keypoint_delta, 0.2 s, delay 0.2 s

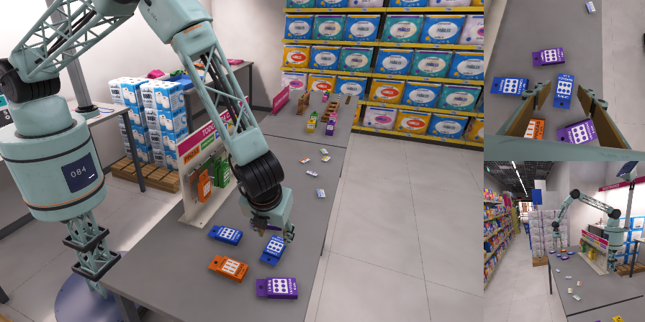R 94 634 638, 18 91 37, 90 1 -45, 74. Base. Camera 1574, -1 50 87, 100 1 0

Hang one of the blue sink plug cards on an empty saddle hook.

R499552501504502499502501494
